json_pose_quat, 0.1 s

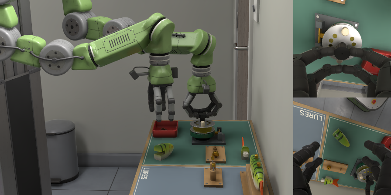R 492 -30 926, 0 0 -100, -57 82 0, 86, tips 19 -51 146, 18 51 146, -18 51 147, -18 -51 147. L 558 161 858, -3 7 -100, -89 -46 0, 20, tips 18 18 130, 18 -18 130, -18 -5 128, -18 7 128. Base. Camera 1024 -1315 1359, -40 88 -27, 92 40 -4
{"right": {"position": [0.492, -0.030, 0.926], "rotation": [0.000, 0.296, -0.955, 0.000], "gripper": 0.086, "thumb": [0.019, -0.051, 0.146], "index": [0.018, 0.051, 0.146], "middle": [-0.018, 0.051, 0.147], "ring": [-0.018, -0.051, 0.147]}, "left": {"position": [0.558, 0.161, 0.858], "rotation": [0.020, -0.853, 0.520, 0.030], "gripper": 0.020, "thumb": [0.018, 0.018, 0.130], "index": [0.018, -0.018, 0.130], "middle": [-0.018, -0.005, 0.128], "ring": [-0.018, 0.007, 0.128]}, "base": [0.000, 0.000, 0.000]}

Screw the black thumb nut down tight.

{"left": {"position": [0.568, 0.163, 0.858], "rotation": [0.027, -0.677, 0.735, 0.024], "gripper": 0.005, "thumb": [0.018, 0.008, 0.125], "index": [0.018, -0.003, 0.123], "middle": [-0.018, 0.003, 0.123], "ring": [-0.018, -0.001, 0.123]}}
